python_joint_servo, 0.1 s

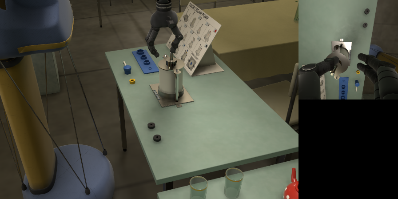R joints 115 48 -120 133 -71 5 -16, 561 -241 271, 0 1 -100, -99 -13 -1, 53, tips 0 -38 177, 15 37 178, -15 37 178. Torso joints 785. Base. Camera 335 -1520 876, 10 83 -55, 99 -14 -3
arm.servo_j([2.011, 0.836, -2.086, 2.324, -1.237, 0.086, -0.274])
arm.gripper.move(0.053)
arm.move_thumb(0.000, -0.038, 0.177)
arm.move_index(0.015, 0.037, 0.178)
arm.move_middle(-0.015, 0.037, 0.178)
torso.move(0.785)
base.move(0.000, 0.000, 0.000)

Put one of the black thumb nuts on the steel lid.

arm.servo_j([1.971, 0.908, -2.132, 2.351, -1.233, 0.008, -0.327])
arm.move_middle(-0.015, 0.038, 0.178)
torso.move(0.784)
